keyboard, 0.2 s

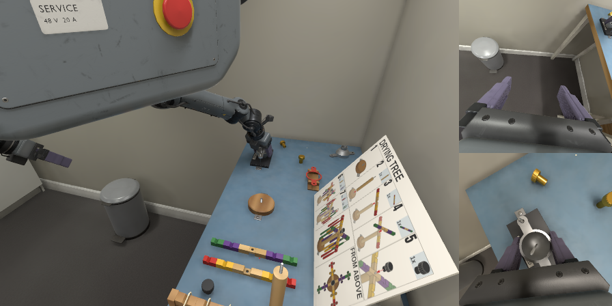R 134 552 890, 28 88 37, 81 -1 -59, 57. L -564 407 633, 37 77 52, 87 -11 -47, 94. Camera 587, -1 53 85, 100 3 0

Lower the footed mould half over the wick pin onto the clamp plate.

R> d1 r2 z18
